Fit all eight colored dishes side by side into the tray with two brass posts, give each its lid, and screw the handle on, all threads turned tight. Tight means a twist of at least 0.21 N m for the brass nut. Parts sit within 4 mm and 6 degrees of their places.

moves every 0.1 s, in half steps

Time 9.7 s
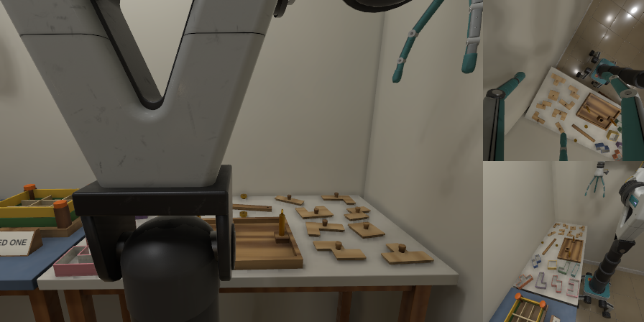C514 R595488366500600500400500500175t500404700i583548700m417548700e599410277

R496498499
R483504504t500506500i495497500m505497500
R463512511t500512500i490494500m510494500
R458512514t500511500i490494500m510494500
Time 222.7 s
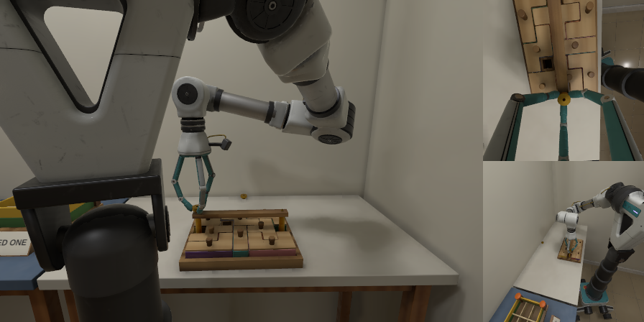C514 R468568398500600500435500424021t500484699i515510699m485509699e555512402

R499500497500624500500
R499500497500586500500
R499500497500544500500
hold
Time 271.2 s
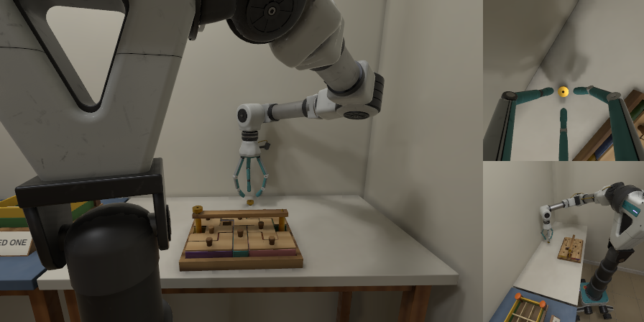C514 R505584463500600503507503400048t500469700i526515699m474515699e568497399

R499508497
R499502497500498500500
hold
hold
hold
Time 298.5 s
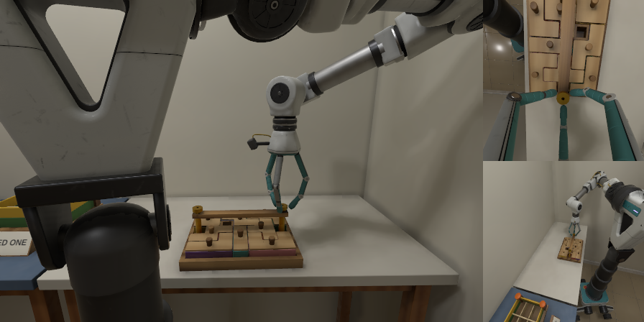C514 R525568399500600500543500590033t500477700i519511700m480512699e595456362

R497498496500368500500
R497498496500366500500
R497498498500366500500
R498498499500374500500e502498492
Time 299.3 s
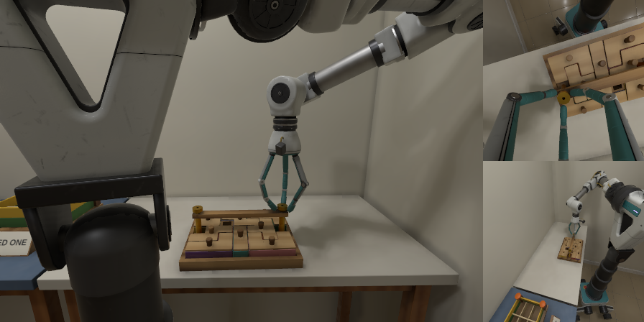C514 R525568399500600500430500572033t500477700i519511700m480512699e595456362

hold
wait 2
R497498498500506500500t500505500i496497500m504498500
R497498498500514500500
R497498498500520500500t500505500i496497500m504498500
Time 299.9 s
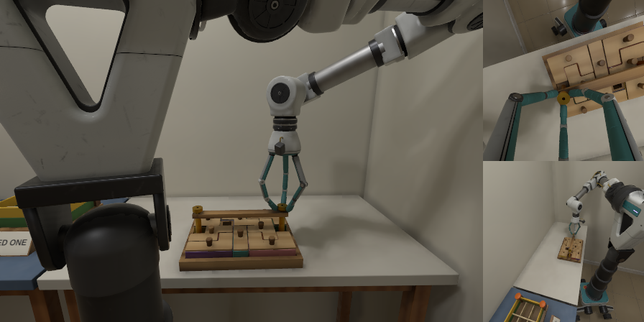C514 R525568399500600500433500574026t500481700i517509700m483510699e595456362

R498498499500530500500t500501500i495498500m503498500
R498498499500560500500i499500500m504498501
R498498499500596500500t500503499i497499499m501499500
R497498496500620500500t500510497i489495496m507495497
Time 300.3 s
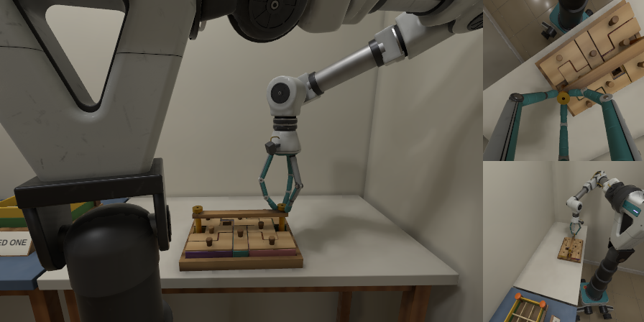C514 R525568399500600500462500593024t500481700i517509700m485509700e595456362

R497498496500628500500t500515495i480490492m515490493
R497498496500630500500t500516495i480489492m516489493
R497498498501630498500t500512496i484490494m512490495
R497496498499632497500i485490494
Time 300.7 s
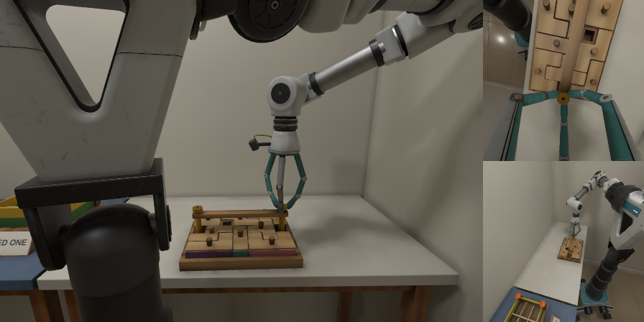C514 R525568399500600500540500592021t500483699i515509699m486510699e595456362

R497496498500632500500
R498498499500630500500
R499498497500630500500
R497498498500630500500e504502489
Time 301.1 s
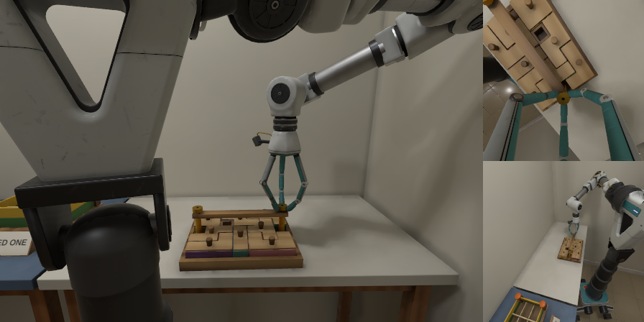C514 R525568399500600499594500533021t500483699i515508699m486509699e595456362

R497496498501632498500
R497496498501630498500
R498498499500630500500i485489494m513489494
R498498499500630500500i486490495m512490495
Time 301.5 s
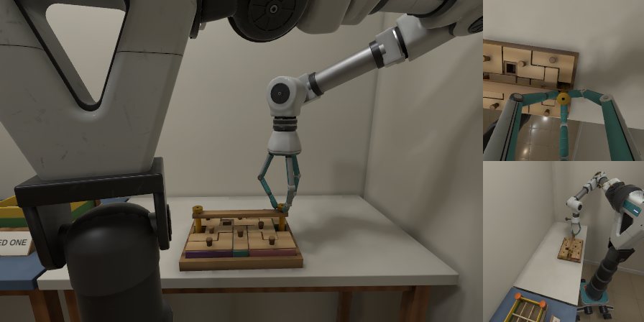C514 R525568399500600500589500454021t500483699i515509699m486509699e596457362

R498496499500632500500i485489494m513489494
R498496499501632498500t500514496i483488493m515488493
R498498499499630497500t500516495i481487492m517486492
R498498499498630499500i480486491m518486491
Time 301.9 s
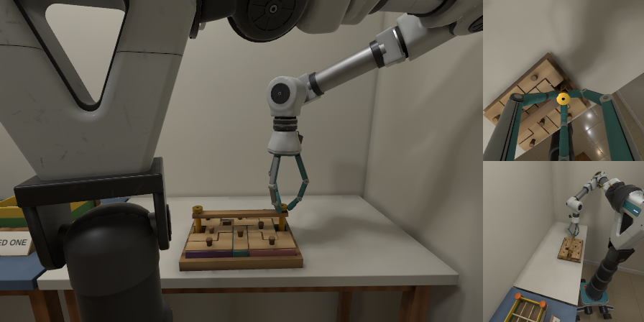C514 R525568399500600500528500404021t500483699i515509699m486509699e596457362

R498498499500630500500
R498496499500632500500t500516495
R498496499501630498500
R498496499501630498500
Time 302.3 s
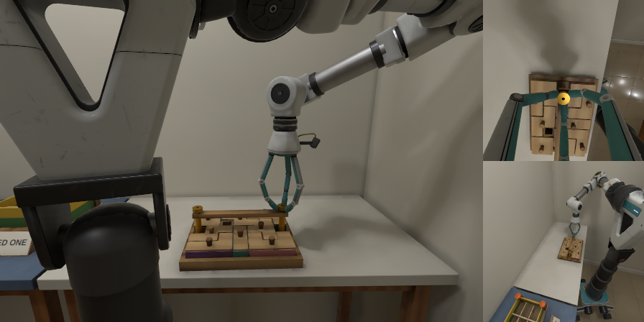C514 R525568398500600500458499409021t500483699i515508699m487509699e596457362

R498498499501630498500e502504492
R500498500500632500500
R501496498500632500500m517485492
R501496498500630500500
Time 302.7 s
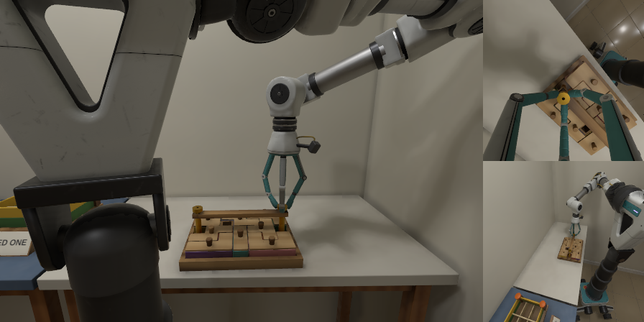C514 R525568399500600500402500478021t500483699i515508699m487510699e596458361

R499496497500622500500
R499496497500586500500
hold
hold
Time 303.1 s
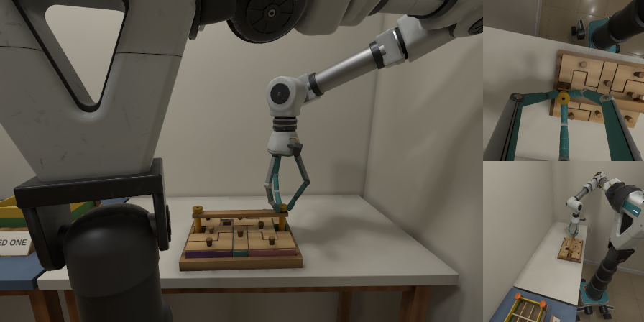C514 R525568399500600500406500534021t500483699i515508699m487509699e596458361

Rm516484492
hold
Rt500512496i484489494m512488494
R499496497500494500500t500504499i495496498m504496498
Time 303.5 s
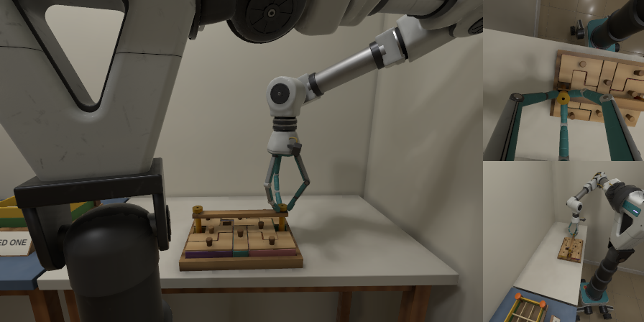C514 R525568399500600500406500535021t500483699i515508699m487509699e596458361

R499496497500480500500t500499500i501500500m500501500
R499498497500444500500t500499500i501500500m499501500
R499498497500404500500t500498500i501500500m499501500
R499498497500378500500t500498500i501500500m498501500
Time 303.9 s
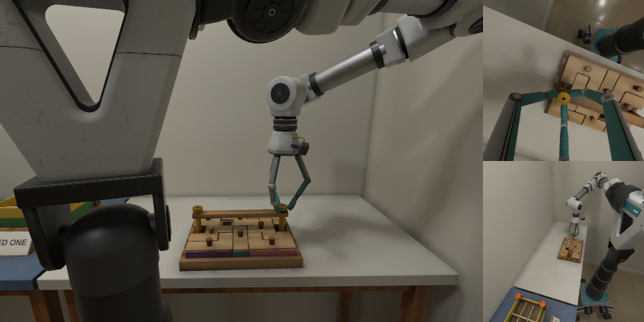C514 R525568399500600500400500505026t500481699i517510700m485511699e596458361

R497498496500370500500t500497500i502501500m498501500
R497498496500368500500t500498500
R497498496500368500500
R497498496502368501500m499500500e499498493
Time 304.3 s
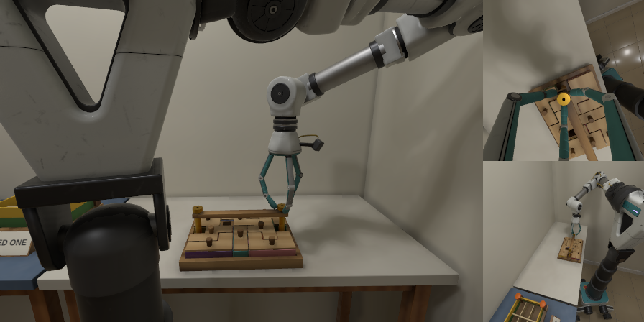C514 R525568399500600499421500439030t500478699i519511700m483511699e596457362

R497498496502368501500m498500500
R497498496502368501500
R499498497500368500500t500499500
R498498499500368500500
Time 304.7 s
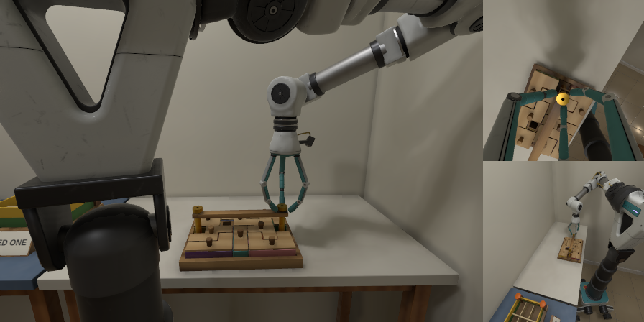C514 R525568398500600500491500400031t500478699i519511700m481511699e596457361

R498498499500368500500
R497498496500368500500
R497496496500368500500
R497496496500368500500i501501499
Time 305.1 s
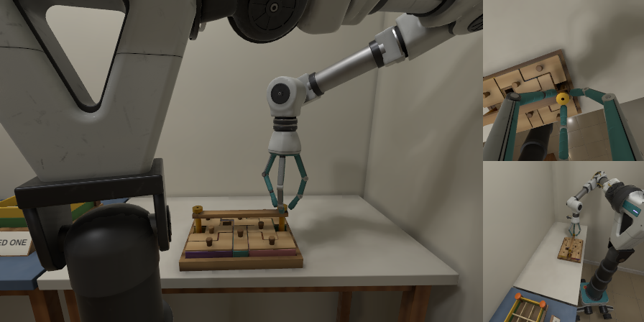C514 R525568398500600499567499426032t500477699i519511700m481512699e595457362

R497498498502368501500e503494490
R498498499502368501500i500501500m499500500
R498498499500368500500
R499498497500368500500
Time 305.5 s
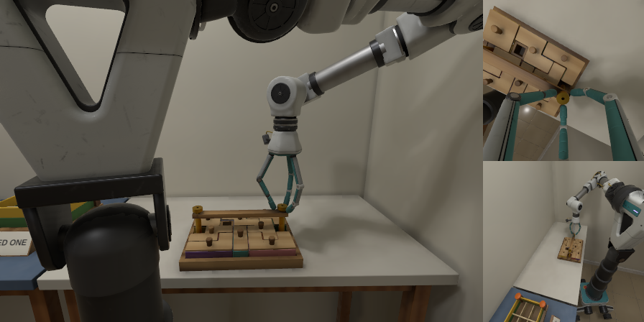C514 R525568399500600500600500499033t500477699i520512699m480512699e595457362

R497498496500368500500
R497498496500368500500
R497498496500366500500
R497498498500366500500
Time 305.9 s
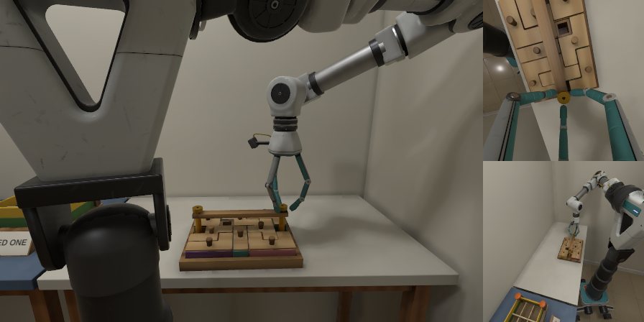C514 R525568398500600500569500573033t500477699i520512700m480512699e595456362

R498498499499368502500
R498498499500368500500e501498494
R498498499500368500500
R497498498500368500500
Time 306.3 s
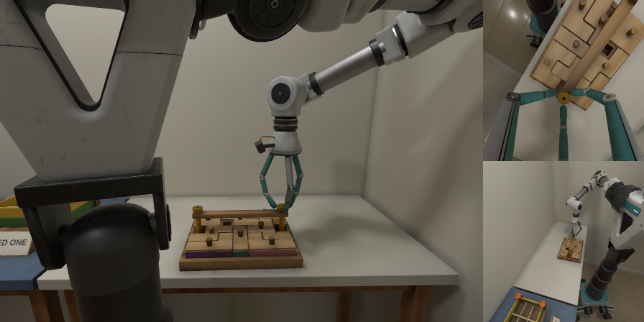C514 R525568399500600500482500598033t500477699i520512700m480512699e595456362

R497498496500376500500
R497498498500414500500
R497498496500456500500
hold
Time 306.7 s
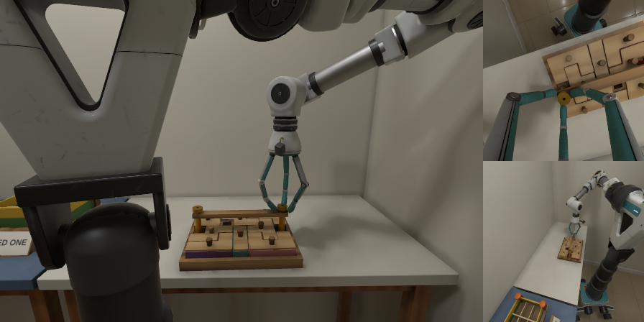C514 R525568398500600500431500573033t500477699i520512700m480512699e595456362

hold
hold
R498498499500508500500t500502500i498498500m502499500
R498498499500514500500t500505500i496497500m504498500
